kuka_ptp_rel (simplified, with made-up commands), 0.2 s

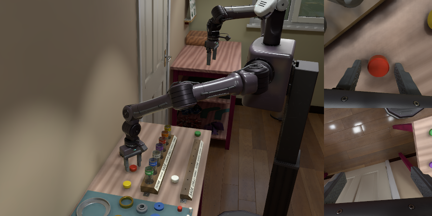R joints 162 56 -146 118 -84 34 135, 397 -320 366, 0 0 -100, 0 100 0, 110. L joints 83 43 -118 61 -59 10 83, 550 382 25, 0 0 -100, 49 87 0, 56. Torso joints 868. Base. Camera -45 1392 912, 36 -82 -44, -91 -41 1

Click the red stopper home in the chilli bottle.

L: PTP_REL {A1 0.03, A2 -0.06, A3 -0.01, A4 -0.17, A5 -0.07, A6 0.12, A7 -0.13}
L: GRIP(15.7)
